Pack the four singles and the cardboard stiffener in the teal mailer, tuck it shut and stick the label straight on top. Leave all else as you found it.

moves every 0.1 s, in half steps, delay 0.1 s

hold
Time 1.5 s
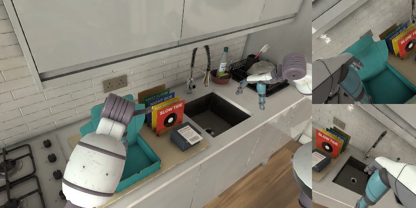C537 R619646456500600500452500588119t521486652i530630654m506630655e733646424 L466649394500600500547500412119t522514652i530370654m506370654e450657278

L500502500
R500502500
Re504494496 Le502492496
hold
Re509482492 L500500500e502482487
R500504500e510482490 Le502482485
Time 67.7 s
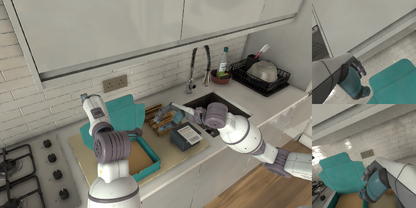C537 R508657424421557480468489594029t521533653i529582654m506583654e652699402 L445625402460565565537576446038t522472654i530413654m506413654e486694276

R478458591482510522500t500500501e470488506 L510506546
R456462573487508515500t500500501e464470523 L504504543
R450472549494504508500t500501500e462466524 L502502534
R459484530e470474517 L501504524
R478492512 L502500511
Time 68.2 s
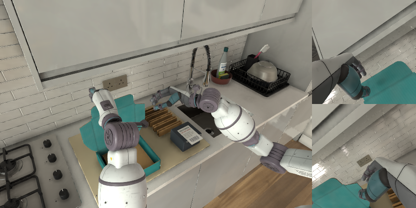C537 R501646444411540478475499597030t521533654i529583654m506583654e646694405 L447626413458564564535577446038t522472654i530413654m506413654e488694286

R493496501
L501498499
hold
hold
hold
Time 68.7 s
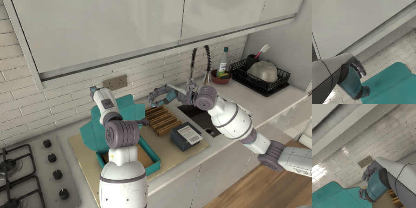C537 R499645446411540478476498597030t521533653i529583654m506583654e644693406 L448626414458564564535577447038t522472654i530413654m506413654e488695287

hold
R500502500 L500500500
hold
hold
hold
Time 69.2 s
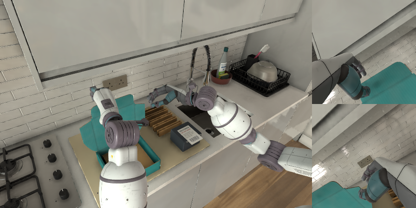C537 R498646446411540478476498597030t521533653i529583654m506583654e644693406 L448626414458564564535577447038t522472654i530413654m506413654e488695287

L499516501t500496499i500501500m500502500
L497530500t500494499i500504500m500504500
L499530499t500494500
L500516497501500501500i500504500m500504500
L503506497t500497500i500504500m500504500
R500500500 L504506496501500501500t500496500i500504500m500504500
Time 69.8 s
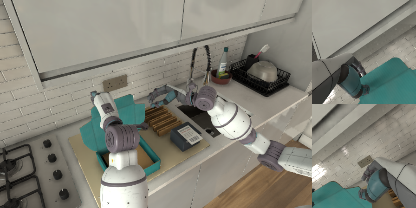C537 R498645446411540478476498597030t521533653i529583654m506583654e644693406 L447630414458564564535577447028t522466653i530417654m506417654e490697285

L503502494i500504500m500504500
L503502494501500501500t499496500i500504500m500504500
L503500494503500503500t499496500i500504500m500504500
L506502495t500496500i500504500m500504500
L504504496503500500500t500496500i500504500m500504500
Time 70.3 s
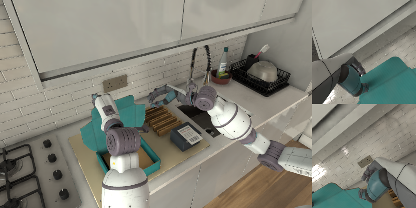C537 R498645446411540478476498597030t521533653i529583654m506583654e644693406 L448631413457562565534578448017t521460653i530422654m506423654e491699283

L503504494503500500500t500498500i500499500m500504500
L503504494503500503500t500501500m500504500
L503504494503500503500t500499500i500502500m499500500
L503506494t501492498i500507499m500501499
L504506496503500500500t502485496i500511497m500503498
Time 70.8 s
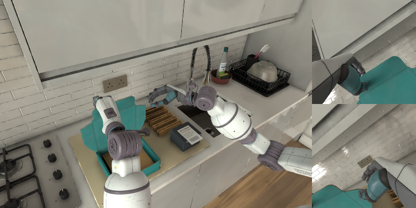C537 R498645446411540478476498597030t521533653i529583654m506583654e644693406 L449632412456560567533580450013t521458653i530423655m506427655e493701281

L503506497504500502500t502482494i500513496m501506497
L503506497
L502506496503500503500m500506498
L503506497
L501506499
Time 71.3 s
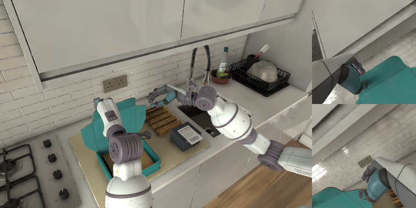C537 R498645446411540478476498597030t521533653i529583654m506583654e644693406 L450632410455558568532581452004t522452652i530428654m506428653e495702280

hold
hold
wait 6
L500508500507500504500
L503512497514500509500
L504520493522500515500
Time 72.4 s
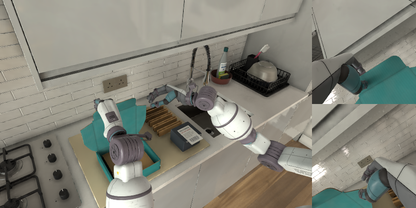C537 R498645446411540478476498597030t521533653i529583654m506583654e644693406 L450633410455556569531583453003t522452652i530428654m506429654e496704279

L506524492526500519500
L506532492530500521500
L503536494533500521500t501488496i499510497m501506497
L503542497535500522500
L501544499533498524500
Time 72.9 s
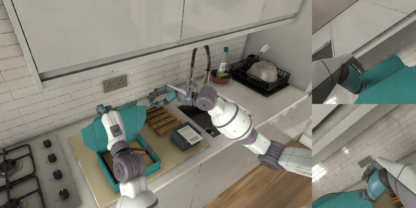C537 R499645446411540478476498597030t521533653i529583654m506583654e644693406 L452635407448532579518595473001t522449651i530428654m506428654e513716274

L500550500533498524500
L497552503530500521500t501495498i500508497m500506497
L496550507525500515500t500499499i500503499m500502499
L494544508517500509500t500501500i500499500m500499500
L494530508t500501500
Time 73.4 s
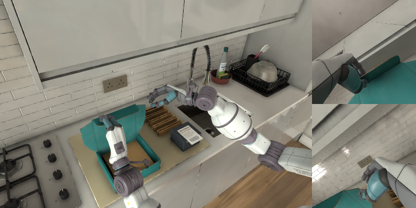C537 R499645446411540478476498597030t521533653i529583654m506583654e644693406 L453643406445501584500600499000t521448651i529428654m506428653e534725278

L496514504i500500499m500501500
L500496500496500498500t500502500i500501499m500501499
L503488494490500495500t500504500i500499499m500499499
L503480492488500492500t500510501i500495500m500495499
L501480486486500491500t500514502i500491500m500492500
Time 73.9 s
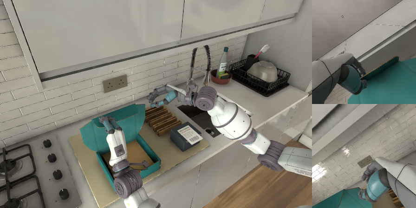C537 R498645446411540478476498597030t521533653i529583654m506583654e644693406 L452645407445499584499600501006t521450650i529423654m506423654e535726279

L493478471485500490500t500513502i500492500m500492500
L486480456483500488500t500509502i501494500
L477480445482502484500i500499501m499497500
L472484447484504480500i500502500m499501500
L469488461488508473500t500501500m500503500
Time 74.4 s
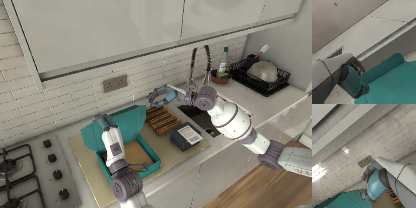C537 R498645446411540478476498597030t521533653i529583654m506583654e644693406 L450641399446516583509599487033t521466653i530413654m506413654e524722267

L468496475491510467500i500502500
L467498482493512463500m500502500
L467498485493512463500i500501500
L467500485494512464500i500502500
L467498485494512464500
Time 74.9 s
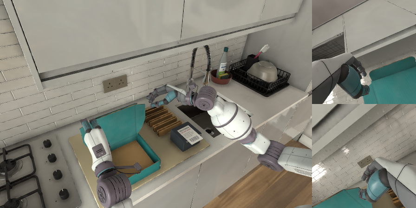C537 R498645446411540478476498597030t521533653i529583654m506583654e644693406 L443640392461536585534591477031t521467653i530415655m506416654e508711254

L465500486494512464500
L465498486494512464500
L465502486496512463500
L465500486496512463500
L465502486494512464500
